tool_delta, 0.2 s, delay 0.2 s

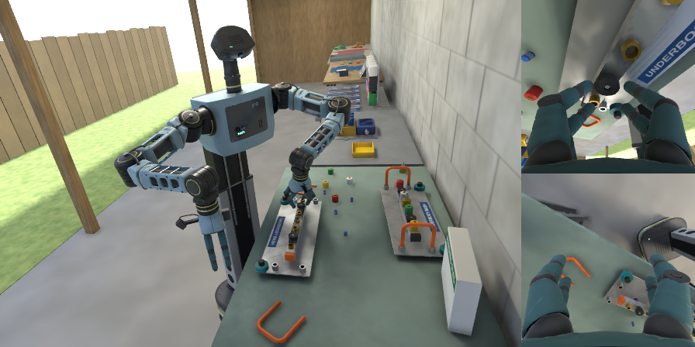R -194 577 747, 1 100 0, -26 0 97, 112, tips 18 -65 131, 19 65 131, -19 65 131, -19 -65 131. L 73 679 1141, -7 95 30, -97 0 -24, 40, tips 18 28 131, 19 -28 131, -19 -27 131, -19 28 131. Base. Camera 1607, -5 43 90, 99 12 0

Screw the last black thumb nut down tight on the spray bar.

R500500500500500500500t500501500i500499500m500500500r500500500 L508514497463500385499t500500500i500500500m500500500r500500500 B500500500
